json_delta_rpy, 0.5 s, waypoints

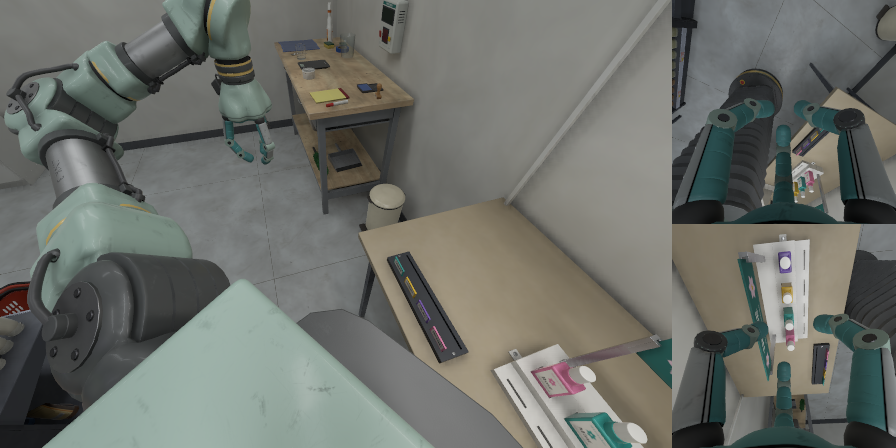R 342 -450 1219, -1 -1 -100, -35 94 -1, 61, tips 0 -28 147, 38 22 146, -38 22 147. L 341 468 1212, -1 -1 -100, 90 43 -2, 26, tips 0 21 147, 18 -10 146, -18 -11 146. Base. Head 38 50. Camera 90 51 1515, 50 40 -77, 62 -78 0

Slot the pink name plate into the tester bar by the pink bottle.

{"right": {"position": {"x": -9.7, "y": -10.9, "z": -2.4}, "rotation": {"roll": 0.6, "pitch": -0.4, "yaw": -0.2}, "index": {"index_x": 0.1, "index_y": 0.0, "index_z": -0.1}, "middle": {"middle_x": 0.1, "middle_y": -0.2, "middle_z": 0.0}}, "left": {"position": {"x": -9.4, "y": -11.3, "z": 7.6}, "rotation": {"roll": 0.6, "pitch": -0.5, "yaw": -0.1}, "thumb": {"thumb_x": 0.0, "thumb_y": 0.7, "thumb_z": -0.4}, "index": {"index_x": -0.7, "index_y": -0.3, "index_z": -0.2}, "middle": {"middle_x": -0.1, "middle_y": 0.0, "middle_z": 0.0}}, "base": {"forward": 18.8, "left": 32.9, "turn_left": 3.7}, "head": {"pan": -0.1, "tilt": 0.0}}
